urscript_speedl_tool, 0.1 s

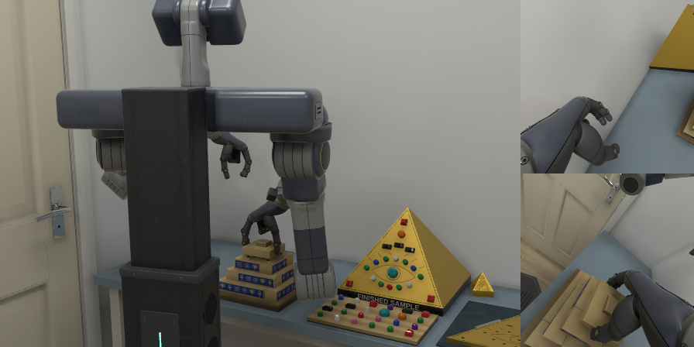R -3 494 1607, 1 100 0, -85 1 53, 78, tips 15 2 125, 23 95 126, 6 95 126, -10 43 56, -22 42 51. L -81 340 1866, 0 100 0, -85 0 -53, 42, tips 15 -18 124, 24 -75 125, 7 -75 125, -10 -40 66, -21 -39 59. Base. Camera 1423, 0 18 98, 100 2 0

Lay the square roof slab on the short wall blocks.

speedl(in_tool([0.001, -0.004, 0.027, 0.00, 0.00, 0.00]), a=5) # right
rq_move(87) # right
set_thumb([0.000, 0.000, 0.000]) # right
set_index([0.000, 0.000, 0.000]) # right
set_middle([0.000, 0.000, 0.000]) # right
set_ring([0.000, 0.000, 0.000]) # right
set_little([0.000, 0.000, 0.000]) # right
speedl(in_tool([0.000, 0.000, 0.000, 0.00, 0.00, 0.00]), a=5) # left
rq_move(144) # left
set_thumb([0.000, 0.000, 0.000]) # left
set_index([0.000, 0.000, 0.000]) # left
set_middle([0.000, 0.000, 0.000]) # left
set_ring([0.000, 0.000, 0.000]) # left
set_little([0.000, 0.000, 0.000]) # left
set_base([0.000, 0.000, 0.00])
